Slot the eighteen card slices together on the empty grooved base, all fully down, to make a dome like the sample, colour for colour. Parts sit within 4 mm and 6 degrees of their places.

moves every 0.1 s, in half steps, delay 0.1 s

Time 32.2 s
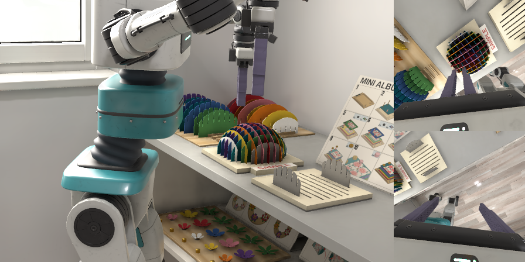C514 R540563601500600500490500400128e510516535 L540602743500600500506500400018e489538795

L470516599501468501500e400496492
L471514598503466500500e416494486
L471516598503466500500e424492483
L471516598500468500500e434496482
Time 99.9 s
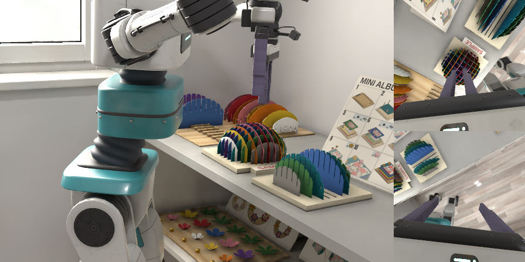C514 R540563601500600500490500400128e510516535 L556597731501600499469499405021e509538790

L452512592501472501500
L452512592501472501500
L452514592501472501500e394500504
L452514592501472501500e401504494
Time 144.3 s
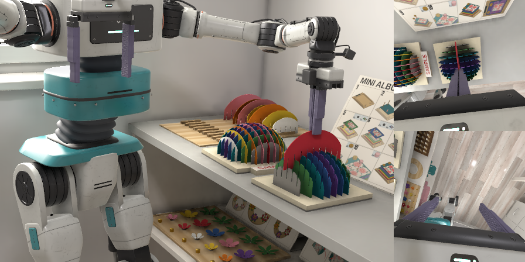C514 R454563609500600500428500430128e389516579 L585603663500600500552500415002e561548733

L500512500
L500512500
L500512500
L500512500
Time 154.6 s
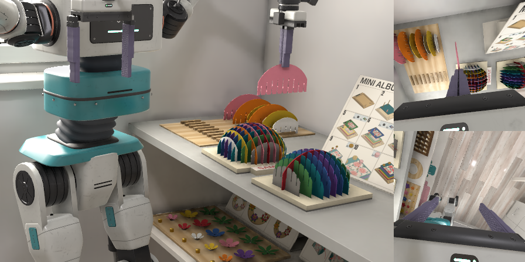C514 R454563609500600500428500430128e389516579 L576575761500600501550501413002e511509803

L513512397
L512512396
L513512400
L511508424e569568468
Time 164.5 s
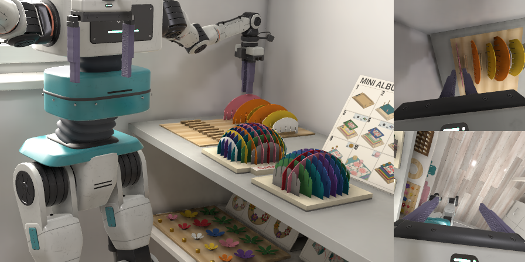C514 R454563609500600500428500430128e389516579 L555616862500600500549499413021e503561808

L500510500
hold
hold
hold
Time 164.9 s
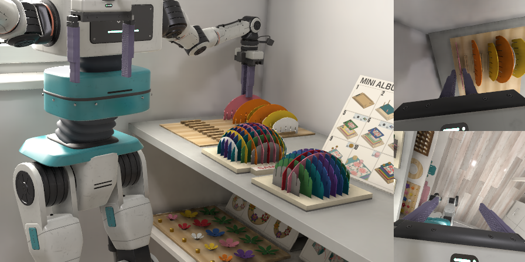C514 R454563609500600500428500430128e389516579 L554619862500600500549499413021e503562808

L500498500501500501479
hold
hold
hold
hold
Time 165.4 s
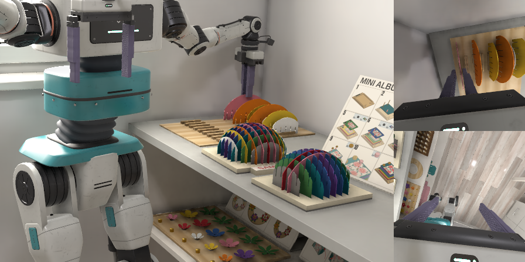C514 R454563609500600500428500430128e389516579 L554619862500600500549500413020e503562808

hold
hold
hold
Le506508495
Le513518488
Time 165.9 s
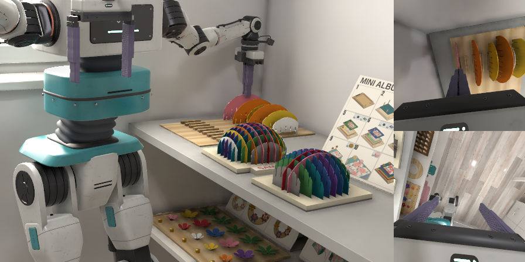C514 R454563609500600500428500430128e389516579 L554619862500600500549500413002e503562808

Le523524484
L500500500500500500500e529526481
Le530524480
L499500501e533518480
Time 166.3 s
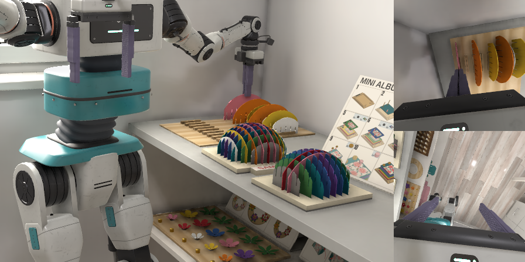C514 R454563609500600500428500430128e389516578 L555619862500600500549500413002e508567805

Le535514478
Le535510478
Le533506480
Le536502480
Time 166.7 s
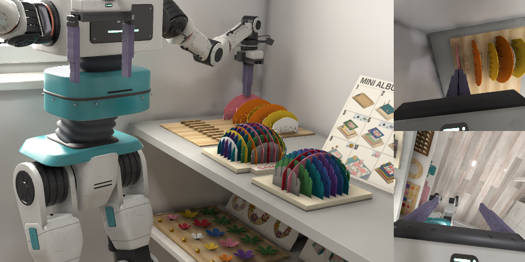C514 R454563609500600500429500430128e389516579 L555619862500600500548500413002e515570800

L499500501e537500479
Le536496480
L499500501501498501500e535494481
Le535490481
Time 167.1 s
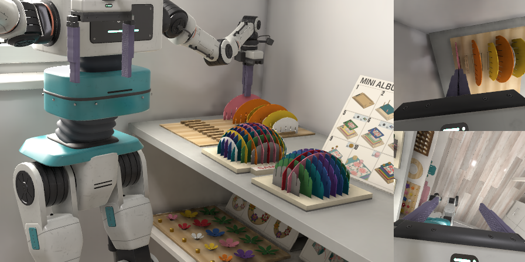C514 R454563609500600500429500430128e389516579 L555619862500600500549500413002e523570796

L499500501e535486481
Le533482483
Le532478484
L499500501e530474485
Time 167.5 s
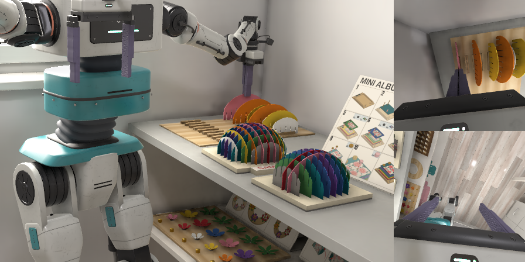C514 R454563609500600500428500430128e389516579 L555619862500600500549500413002e531567792

Le529472487
L499500501e526470490
Le523468489
L499500501e520468492
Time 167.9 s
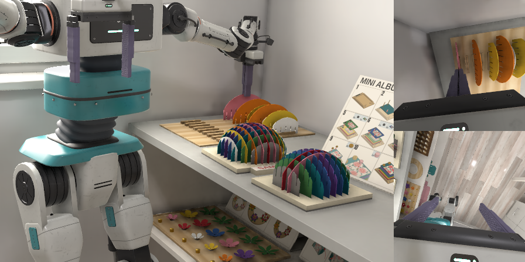C514 R454563609500600500429500430128e389516579 L555619862500600500549500413002e537560789

Le517468495
Le514466498
L499500501e511466498
Le507478496
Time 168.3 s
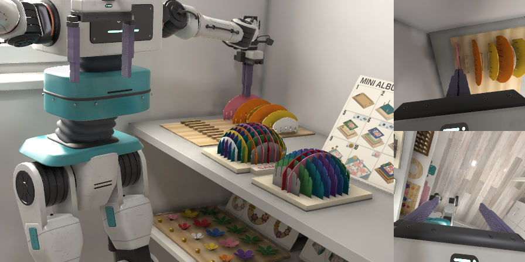C514 R454563609500600500428500430128e389516578 L555619862500600500549500413002e541553788

L499502501
hold
hold
L499502501
L497502503 B501500499
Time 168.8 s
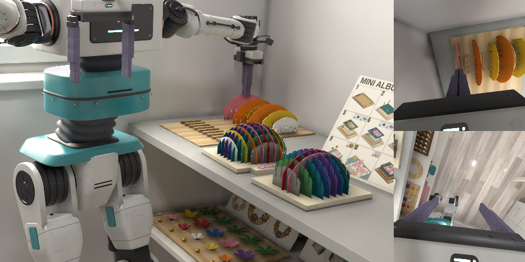C514 R454563609500600500429500430128e389516578 L555619862500600500549500413002e542549788

R497500500 B501500498
L497502503500498500500 B500500497
R497500500 L496502504 B499500495
R497498500500502500500 L494502505 B500500494
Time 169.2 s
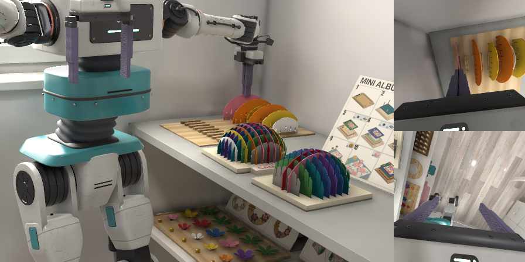C514 R453563609500600500428500431128e388516579 L555619861500600500549500413002e542549787

R497500500 L494502505 B500500494
R499500499 L493502507500498500500 B500500493
R497500500 L488502508e495476510 B500500492
L487502509499498499500e493470512 B500500491
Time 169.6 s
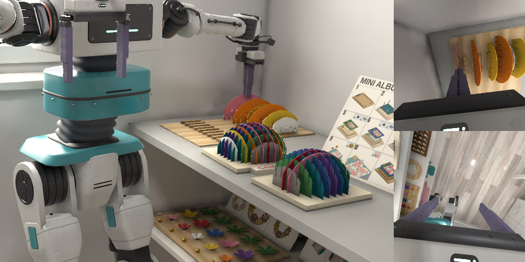C514 R451563608500600500426500433128e385516580 L556618861499600501548501412002e543548787

R499500499500502500500 L487502509499496499500e488474517 B500500490
R497500500 L485502511 B500500490
L485504511497498497500 B500500489
R500500500 L484504512497496497500 B500500489
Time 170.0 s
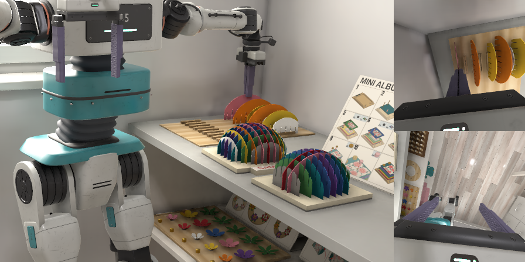C514 R447563608500600500423500436128e380516581 L556618860499600501548502412002e543542786

L484504512497496497500 B500500489
L483504514497496497500 B500500489
R500500500 L483504514 B500500488
L483504514497496497500 B500500488
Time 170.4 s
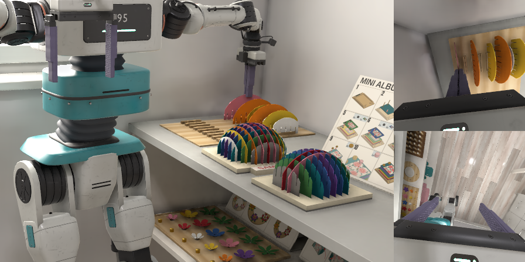C514 R444563607500600500421500438128e376516583 L557618860499600501548502412002e541537787

L484504512497496497500 B500500489
L483504514497496497500 B500500490
R503500500 L481504512 B500500490
L481504512497496497500 B500500490
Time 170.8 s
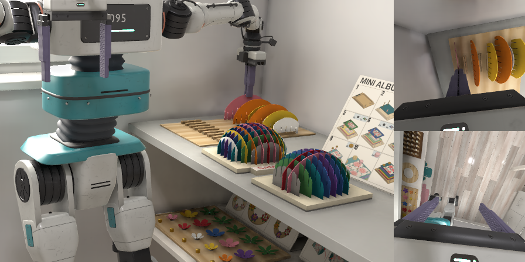C514 R440563607500600500419500441128e372516585 L557618860499600501548502412002e539535788

R503500500 L483504511 B500500491
L484504509496498498500 B500500492
R503500500 L484504509496496498500 B500500492
L484504509 B500500493
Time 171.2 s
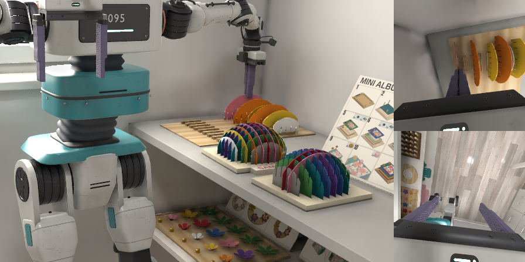C514 R438563607500600500418500443128e369516587 L557618860499600501548501412002e537535789

R504500502500498500500 L486504508499498499500 B500500494
R504500502 L487504507499498499500 B500500496
L487504507497498500500 B500500497
R503500500 L487504507497498500500 B500500498
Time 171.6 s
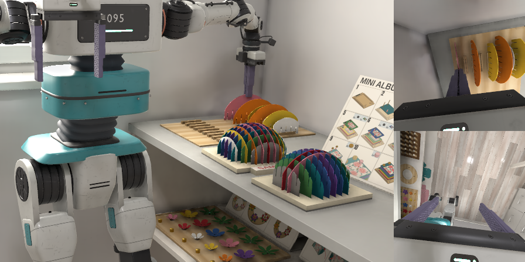C514 R437563607500600500417500444128e367516588 L557618861500600501548501412002e535535789

L490504504 B500500498
R504500502500498500500 L491504503
L493504501500498500500
R503500500 L491504503
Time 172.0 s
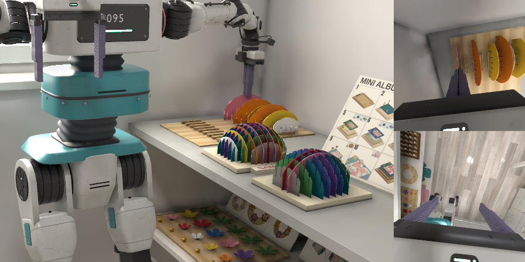C514 R437563607500600500417500444128e367516588 L556618861500600501548500412002e533536791

hold
hold
hold
L496474501
